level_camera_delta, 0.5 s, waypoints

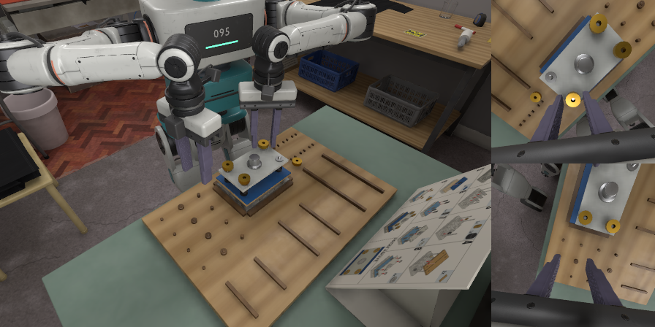R -102 466 462, 0 100 0, 77 0 -63, 50. L 54 499 606, 0 100 0, -100 0 -7, 38. Base. Camera 619, 1 69 72, 100 -1 0

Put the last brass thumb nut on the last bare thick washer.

R500500500 L529467505500500500504
